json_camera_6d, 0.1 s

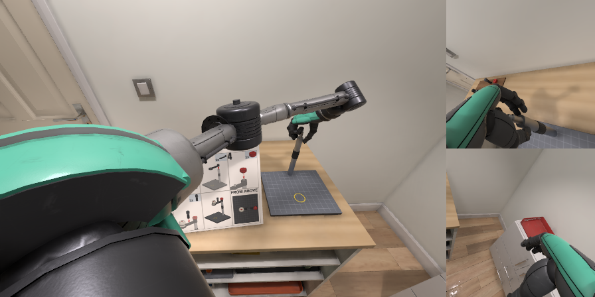R 478 205 37, 4 79 61, 78 -40 47, 96, tips 15 -12 123, 21 106 124, 4 106 125, -13 107 122, -28 104 102. L 296 -41 645, 4 79 61, 64 45 -62, 24, tips 15 -27 124, 24 -66 125, 6 -66 125, -10 -41 63, -22 -40 58. Base. Head 52 36. Camera 592, -4 -79 -61
{"right": {"position": [0.478, 0.205, 0.037], "rotation": [-0.620, -0.460, 0.635, 0.783, -0.405, 0.472], "gripper": 0.096, "thumb": [0.015, -0.012, 0.123], "index": [0.021, 0.106, 0.124], "middle": [0.004, 0.106, 0.125], "ring": [-0.013, 0.107, 0.122], "little": [-0.028, 0.104, 0.102]}, "left": {"position": [0.296, -0.041, 0.645], "rotation": [0.765, -0.421, 0.487, 0.642, 0.448, -0.622], "gripper": 0.024, "thumb": [0.015, -0.027, 0.124], "index": [0.024, -0.066, 0.125], "middle": [0.006, -0.066, 0.125], "ring": [-0.010, -0.041, 0.063], "little": [-0.022, -0.040, 0.058]}, "base": [0.000, 0.000, 0.000], "head": [0.901, 0.628]}

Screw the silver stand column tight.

{"right": {"position": [0.478, 0.205, 0.037], "rotation": [-0.621, -0.461, 0.634, 0.783, -0.405, 0.472], "gripper": 0.096, "thumb": [0.015, -0.012, 0.123], "index": [0.021, 0.106, 0.124], "middle": [0.004, 0.106, 0.125], "ring": [-0.013, 0.107, 0.122], "little": [-0.028, 0.104, 0.102]}, "left": {"position": [0.295, -0.039, 0.644], "rotation": [0.623, -0.492, 0.609, 0.782, 0.356, -0.512], "gripper": 0.023, "thumb": [0.016, -0.029, 0.124], "index": [0.024, -0.066, 0.125], "middle": [0.006, -0.066, 0.125], "ring": [-0.010, -0.040, 0.064], "little": [-0.021, -0.040, 0.058]}, "base": [0.000, 0.000, 0.000], "head": [0.901, 0.628]}
